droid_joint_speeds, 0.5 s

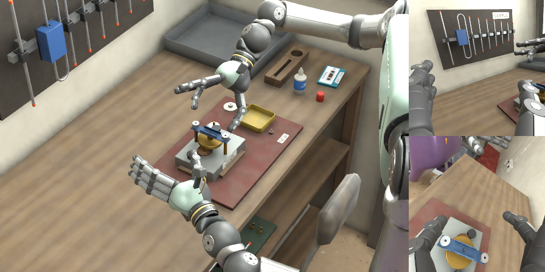R joints 16 54 -9 118 -63 8 109, 513 -160 185, 33 81 -48, 85 -5 52, 88, tips 0 -57 145, 23 103 129, 0 49 146, -23 103 129. L joints 0 9 5 114 -49 0 101, 577 71 224, 66 -74 14, -70 -67 -24, 126, tips 0 76 145, 23 -74 147, 0 -74 147, -23 -74 147. Torso joints 679. Base. Camera 278 1133 1249, 15 -74 -65, -98 -18 -1

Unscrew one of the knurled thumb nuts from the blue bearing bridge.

[0.68, 0.15, -0.61, 0.10, -0.29, -0.27, -0.01, 0.57, 0.000, 0.024, -0.001, 0.000, 0.000, 0.000, 0.000, -0.034, -0.001, 0.000, 0.000, 0.000, 0.00, 0.00, 0.00, 0.00, 0.00, 0.00, 0.00, 0.00, 0.000, 0.000, 0.000, 0.000, 0.000, 0.000, 0.000, 0.000, 0.000, 0.000, 0.000, 0.000, 0.000, 0.000, 0.000, 0.000]
